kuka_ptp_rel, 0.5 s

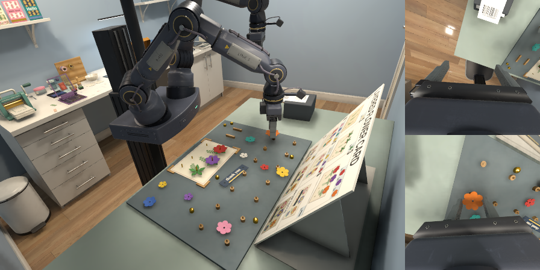R joints -16 53 -13 75 -11 56 4, 575 -137 51, 0 0 -100, 18 -98 0, 49. L joints -22 23 -9 89 -17 73 19, 469 163 228, 0 0 -100, 0 -100 0, 110. Torso joints 503. Base. Camera 653 -888 522, -37 76 -53, 92 36 -13

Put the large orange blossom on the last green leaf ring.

R: PTP_REL {A1 4.60, A2 -14.63, A3 -1.60, A4 17.88, A5 -3.09, A6 -5.32, A7 -13.17}
R: GRIP(46.6)
L: PTP_REL {A1 0.02, A2 0.05, A3 0.00, A4 -0.11, A5 0.02, A6 0.07, A7 -0.04}
